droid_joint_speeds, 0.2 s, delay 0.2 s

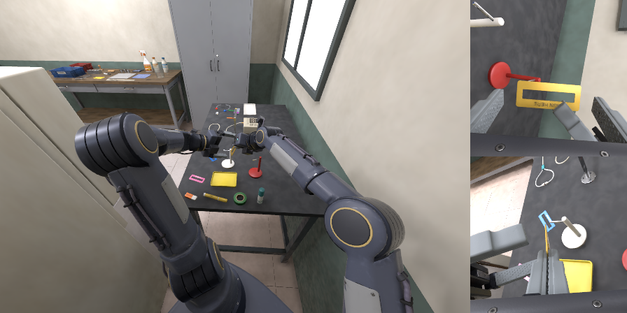R joints -46 68 17 44 -11 39 13, 473 407 232, 20 74 -64, 69 -57 -44, 0. L joints 61 5 11 104 63 55 -31, 454 442 225, 83 -34 -44, 37 -26 89, 105. Torso joints 491. Camera 37 57 663, 57 48 -66, 64 -77 0

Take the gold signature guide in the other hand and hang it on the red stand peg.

[0.10, 0.05, -0.08, 0.15, -0.24, -0.14, -0.46, 1.00, 0.07, -0.05, -0.08, -0.10, -0.10, 0.17, 0.08, 0.04, 0.000]
